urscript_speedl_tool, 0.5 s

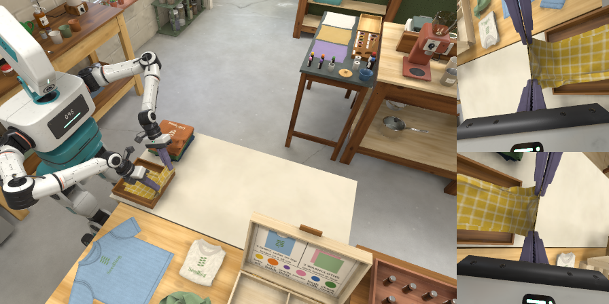R -323 1086 707, 48 87 8, 84 -44 -33, 2. L -278 1084 818, 30 87 -40, -83 44 34, 2. Base. Camera 2018, 0 76 64, 100 0 0

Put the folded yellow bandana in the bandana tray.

speedl(in_tool([0.014, -0.043, -0.057, 0.00, 0.00, 0.00]), a=5) # right
rq_move(249) # right
speedl(in_tool([0.014, 0.042, -0.056, 0.00, 0.00, 0.00]), a=5) # left
rq_move(249) # left
set_base([0.000, 0.000, 0.000])
